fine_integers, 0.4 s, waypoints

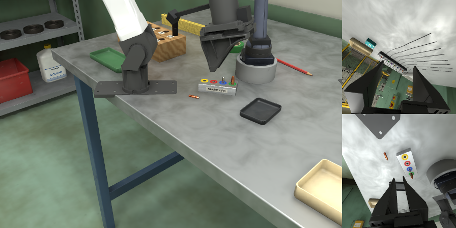R 98 -119 75, 17 20 -96, -89 45 -7, 20. L 330 340 106, 48 -37 -79, 34 91 -22, 75. Camera 762 -200 378, -84 -2 -54, -1 100 -2
9753,-11854,7502,-15143,24508,1187,2001,33003,34031,10622,3551,25135,-4265,7500

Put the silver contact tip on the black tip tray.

9739,-11834,7170,-15169,24505,1188,2001,33004,34031,10622,3551,25135,-4265,7500
